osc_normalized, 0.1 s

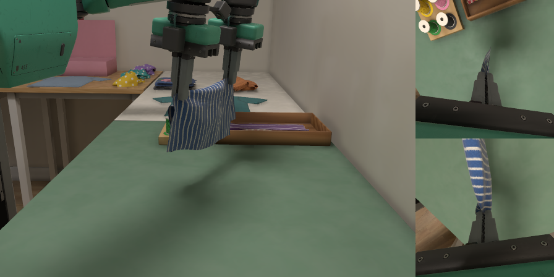R 505 -180 196, -12 7 -99, 93 -35 -14, 2. L 573 4 197, -10 11 -99, 93 -34 -13, 2. Base. Camera 664 -848 321, -15 94 -29, 99 16 1

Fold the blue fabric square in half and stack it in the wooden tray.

[0.012, 0.002, 0.000, -0.006, -0.001, 0.008, 1.00, 0.008, 0.004, 0.000, -0.003, -0.006, 0.004, 1.00, 0.000, 0.000, 0.000]
